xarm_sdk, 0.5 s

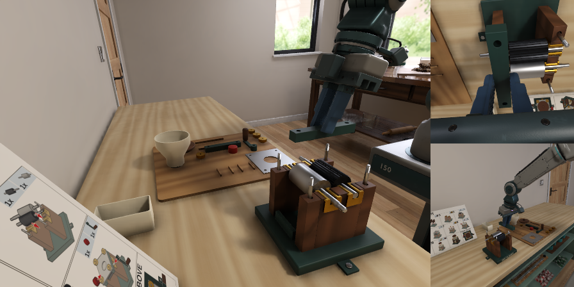R 522 41 198, 32 -1 -95, 3 100 0, 19. Base. Camera 824 374 342, -25 -89 -39, -95 30 -6
arm.set_servo_cartesian([521.6, 41.4, 198.3, -179.9, 18.9, 178.4])
arm.set_gripper_position(149)
base.move(0.0, 0.0, 0.0)

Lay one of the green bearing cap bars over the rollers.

arm.set_servo_cartesian([555.6, 39.8, 182.8, -179.9, 18.9, 178.4])
arm.set_gripper_position(75)
